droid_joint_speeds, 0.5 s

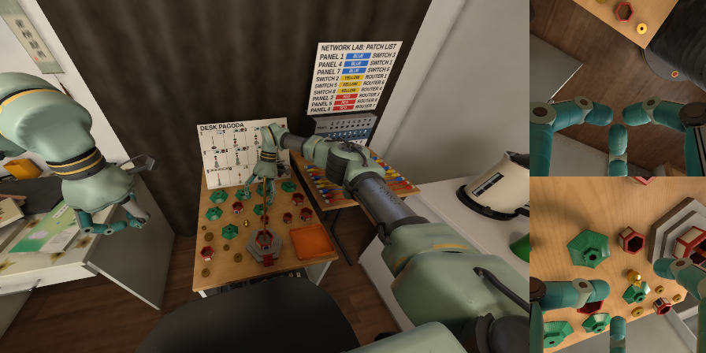R joints 83 18 -92 50 -106 111 32, 572 -122 95, -32 24 -92, -73 56 40, 58, tips 0 -17 133, 41 24 147, -41 23 147. L joints 108 47 -86 122 -112 121 -84, 392 205 287, 0 0 -100, -50 -87 0, 11, tips 0 14 132, 12 -7 132, -12 -7 132. Torso joints 331. Base. Camera 109 -20 614, 73 -18 -66, -24 -97 0

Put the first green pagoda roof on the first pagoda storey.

[-0.13, 0.21, 0.36, 0.06, -0.02, -0.47, 1.38, 0.59, 0.000, 0.000, 0.000, 0.000, 0.000, 0.000, 0.000, 0.000, 0.000, 0.00, 0.00, 0.00, 0.00, 0.00, 0.00, 0.00, 0.92, 0.000, 0.000, 0.000, 0.000, 0.000, 0.000, 0.000, 0.000, 0.000, 0.000, 0.000, 0.000, 0.000]
